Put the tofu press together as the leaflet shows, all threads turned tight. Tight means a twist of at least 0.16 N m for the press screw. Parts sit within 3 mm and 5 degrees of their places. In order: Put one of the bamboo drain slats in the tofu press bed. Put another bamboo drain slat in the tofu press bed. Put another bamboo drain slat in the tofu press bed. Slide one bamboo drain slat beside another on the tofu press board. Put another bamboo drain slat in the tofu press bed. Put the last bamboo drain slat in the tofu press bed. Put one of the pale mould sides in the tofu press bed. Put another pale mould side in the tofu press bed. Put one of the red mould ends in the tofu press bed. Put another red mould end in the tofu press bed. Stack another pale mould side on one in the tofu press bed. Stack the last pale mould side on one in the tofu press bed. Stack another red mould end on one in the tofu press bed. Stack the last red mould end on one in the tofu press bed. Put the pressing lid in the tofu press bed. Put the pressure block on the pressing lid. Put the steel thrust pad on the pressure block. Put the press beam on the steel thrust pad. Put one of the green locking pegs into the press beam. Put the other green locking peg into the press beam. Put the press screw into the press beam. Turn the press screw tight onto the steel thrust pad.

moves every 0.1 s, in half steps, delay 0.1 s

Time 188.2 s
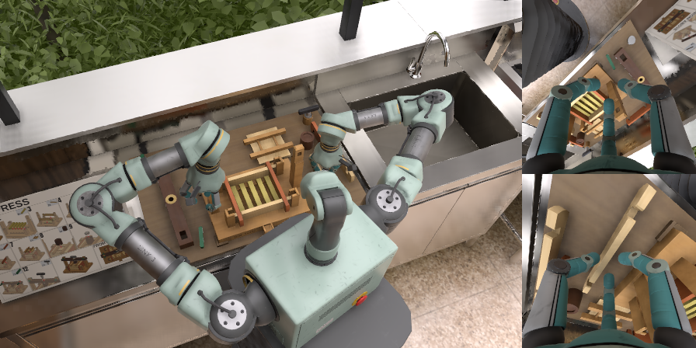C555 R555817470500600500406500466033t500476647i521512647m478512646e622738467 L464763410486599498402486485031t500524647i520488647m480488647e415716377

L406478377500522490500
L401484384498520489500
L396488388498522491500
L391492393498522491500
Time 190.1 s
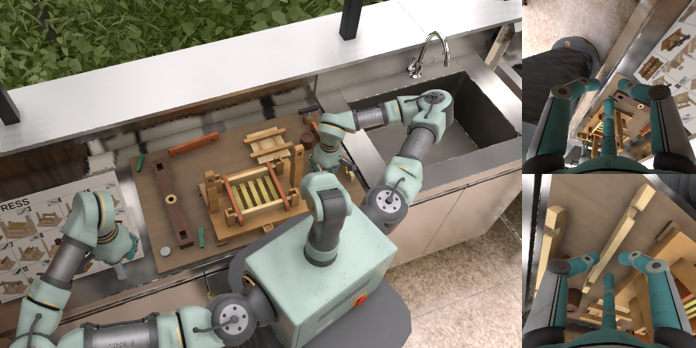C555 R555817470500600500406500466033t500476647i521512647m478512646e622738467 L420760366500600499401500516031t500524647i520488647m480488647e399724303

hold
hold
hold
R502512498
R503526496t500505500i496498500m503498500
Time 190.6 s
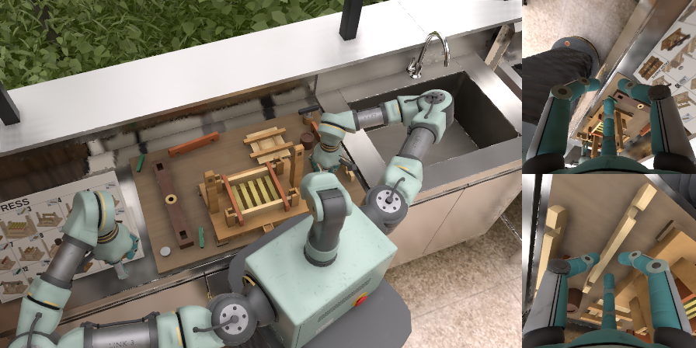C555 R555817470500600500406500466033t500476647i521512647m478512646e622738467 L420760366500600499401500516031t500524647i520488647m480488647e399724304

R503540496t500506500i496497500m509495500
R500542498t500506500i496497500m506497500
R500530498t500506500i495497500m504498500
R500516498i495497500m503498500
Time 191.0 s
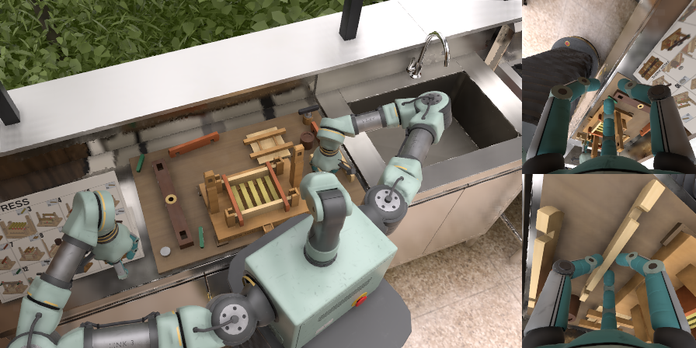C555 R555823470500600500406500466021t500483647i517509647m485509647e621741468 L420760367500600499401500516031t500524647i520488647m480488647e399724304

Rt500503498i496498498m504497498
Rt500506496i494496496m508495496
Rt500507496i494496496m508495496
Ri496496497
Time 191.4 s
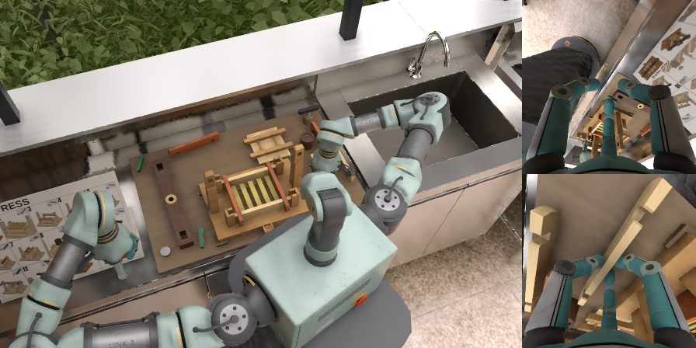C555 R555824470500600500406500466014t500484646i512508645m489508645e621741468 L420760366500600499401500516031t500524647i520488647m480488647e399724304

Rt500507497i497495498m503495498
Ri495496497m505495497
R502494498
R502478498
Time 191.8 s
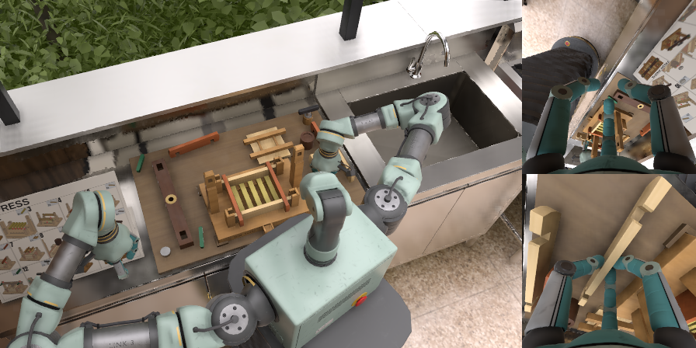C555 R555824470500600500406500466011t500484646i509508644m492508644e621741468 L420760367500600499401500516031t500524647i520488647m480488647e399724304

R502456498t500508497i498496499m503495498
R500424498
R500398498e510458492
R500380498
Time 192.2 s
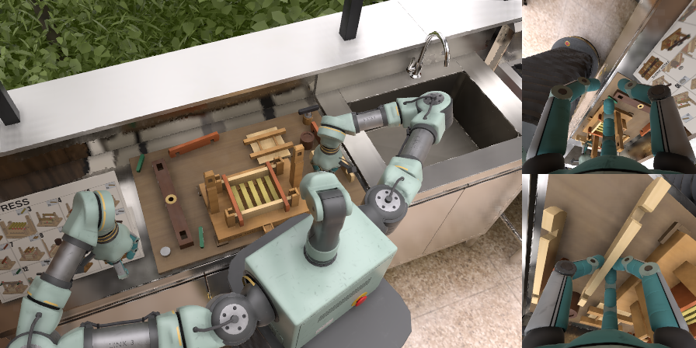C555 R555816470500600500406500466010t500484646i509508644m492508644e623738466 L420760367500600499401500516031t500524647i520488647m480488647e399724304

R500370498
R500368498 L500498498
R500368498t500508496i499495499m502494498
R500368498
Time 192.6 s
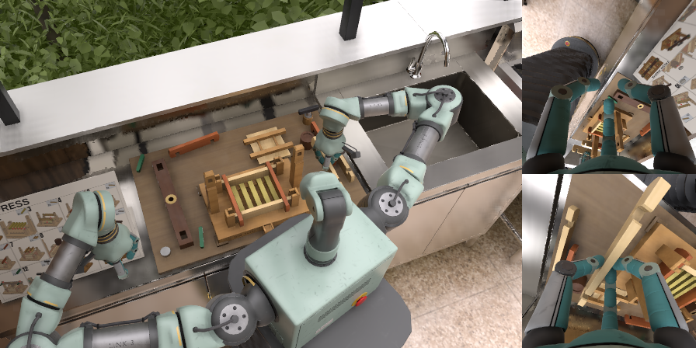C555 R555796470500600500406500466010t500484646i509508644m492508644e625731465 L420760366500600499401500516031t500524647i520488647m480488647e399723304

R502368498
R502368498
R501368496498498500500e489444496
R495366493500494500500e482436496
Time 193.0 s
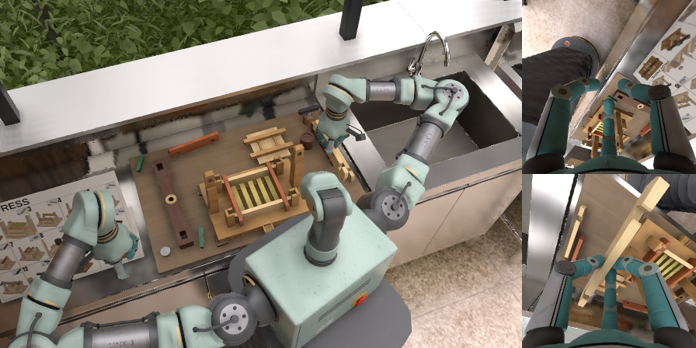C555 R555776470500600500406500466010t500484646i509508644m492508644e625724464 L420760367500600499401500516031t500524647i520488647m480488647e399723304

R488370487500488500500i500495498m501493498e474428497
R472392478502474498500e462434505
R459422469502462498500e451442511
R448456463502452498500i497497498m503496497
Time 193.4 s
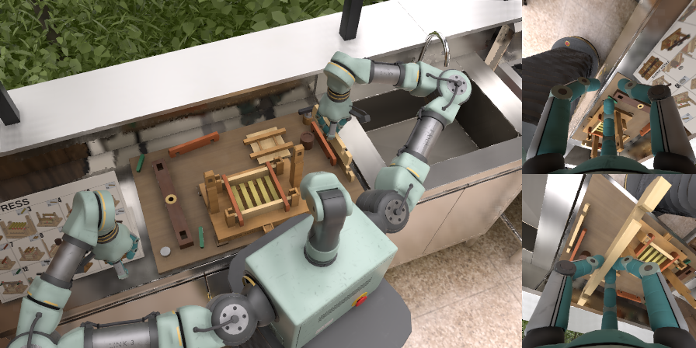C555 R552759468500600501410501456010t500484646i509507644m492507644e621714464 L420760366500600499401500516031t500524647i520488647m480488647e399724304

R443478460502448498500
R441492460502446498500
R441500458502446498500
R441508458502446498500
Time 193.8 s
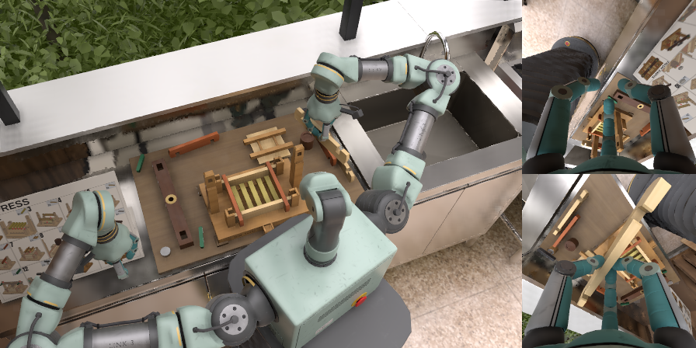C555 R543757462501600502426502433010t500484646i508508644m493508644e611709467 L420760367500600499401500516031t500524647i520488647m480488647e399724304

R441514458502446500500
R439522457502444500500
R441530458502444500500
R441538458502444498500
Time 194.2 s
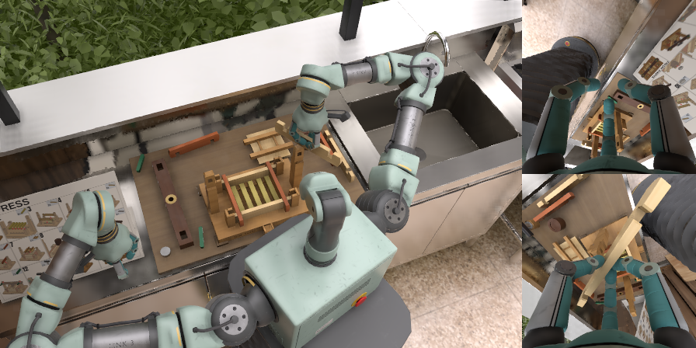C555 R533760456501600504448504415010t500484646i508508644m493508644e601706470 L420760366500600499401500516031t500524647i520488647m480488647e399724304

R441548458504446499500
R441556460504446501500
R441566458504446501500e416514522
R441574458502446500500
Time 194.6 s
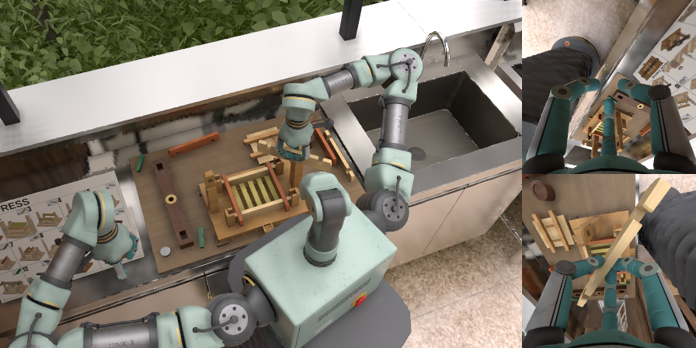C555 R524768450500600506475506403010t500484646i508508644m493508644e589708473 L420760366500600499401500516031t500524647i520488647m480488647e399724304

R443582458502446498500
R443588458502446498500
R443592460502446498500
R443594460502444500500
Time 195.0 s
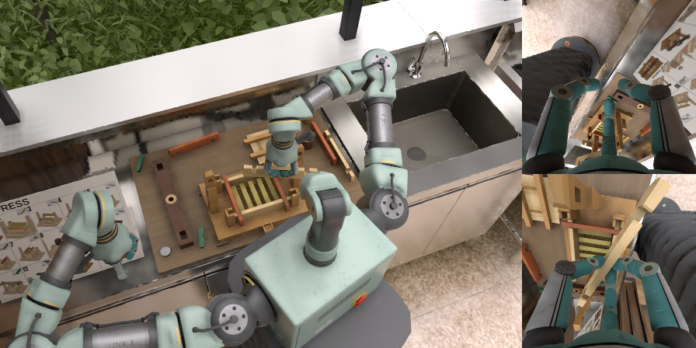C555 R515781444499600507503507400010t500484646i508508644m493508643e574712476 L419760366500600499401500516031t500524647i520488647m480488647e399723304

R443592460502446500500
R452580464502454500500
R463562472502464500500
R477538481502478500500
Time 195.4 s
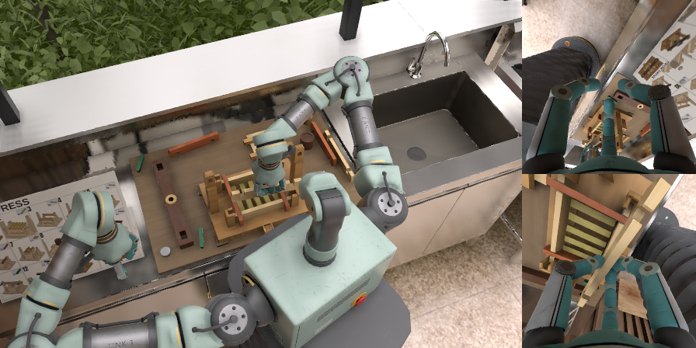C555 R506795438498600508529508405010t500484646i508508644m493508643e560719477 L419760366500600499401500516031t500524647i520488647m480488647e399723304

hold
R499506496
R502500498500498502500
hold
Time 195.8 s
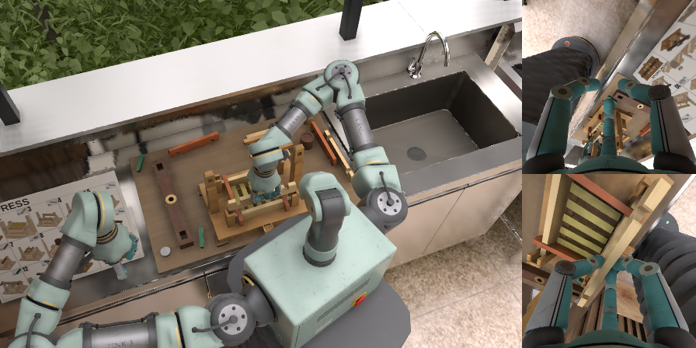C555 R504797437497600508534509406010t500484646i508508644m493508643e557721477 L419760366500600499401500516031t500524647i520488647m480488647e399723304

hold
hold
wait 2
R506498501
hold
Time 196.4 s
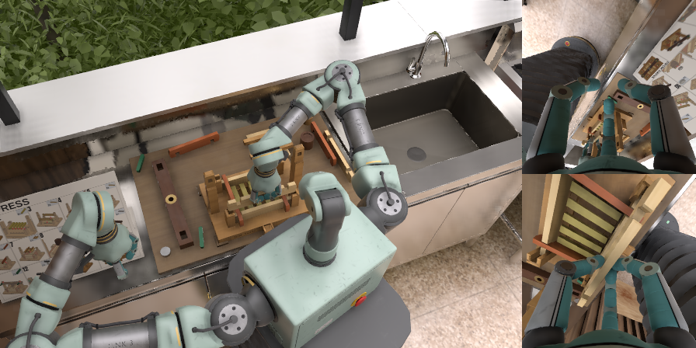C555 R504797437497600508534508406010t500484646i508508644m493508643e558721477 L419760366500600499401500516031t500524647i520488647m480488647e399723304

hold
hold
hold
R500506498500500498500
R500514498503500496500
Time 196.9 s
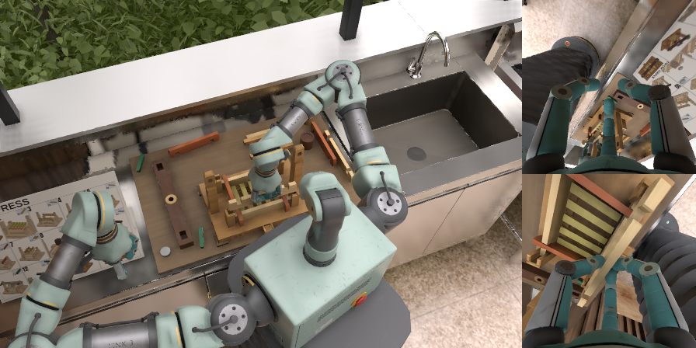C555 R505797437497600508534508406010t500484646i508508644m493508643e558721477 L419760366500600499401500516031t500524647i520488647m480488647e399723304

R500522498
R500524498
R502528498
R504532499
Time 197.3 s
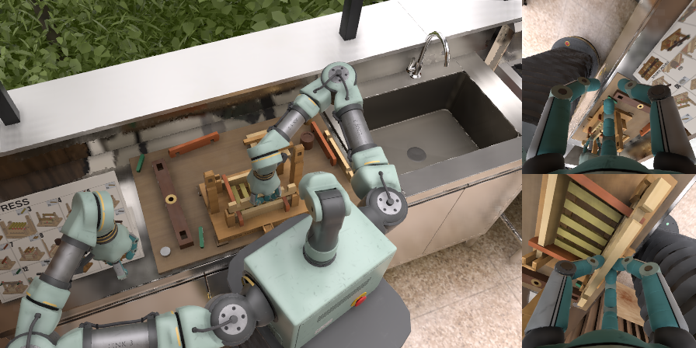C555 R504801437499600509535509407010t500484646i508508644m493508643e555723477 L419760366500600499401500516031t500524647i520488647m480488647e399723304

R504536499500500500500e493522503
R504536499
R502528498
hold
